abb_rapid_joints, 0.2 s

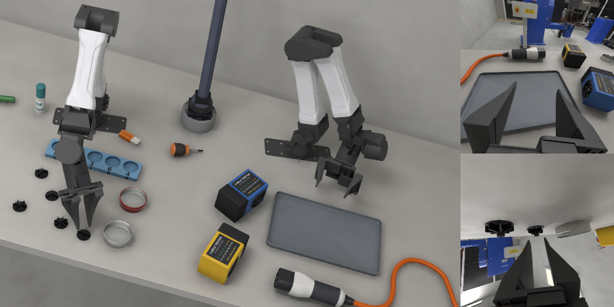R joints -4 3 136 -7 66 -21, 448 -271 32, 70 36 -62, -46 89 -1, 26. L joints -58 -25 167 14 21 110, 291 345 107, 87 -37 -33, -41 -91 -8, 75. Camera 1577 -214 1467, -70 15 -70, 0 98 20
T_ROB_R: MoveAbsJ [-3.6,2.9,136.3,-6.7,66.5,-20.6], vmax, fine, tool0;
T_ROB_R: g_MoveTo 26.0;
T_ROB_L: MoveAbsJ [-58.5,-25.4,167.0,14.4,20.8,110.4], vmax, fine, tool0;
T_ROB_L: g_MoveTo 75.0;

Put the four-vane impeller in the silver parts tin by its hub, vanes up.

T_ROB_R: MoveAbsJ [-3.1,5.0,135.7,-7.7,66.9,-20.4], vmax, fine, tool0;
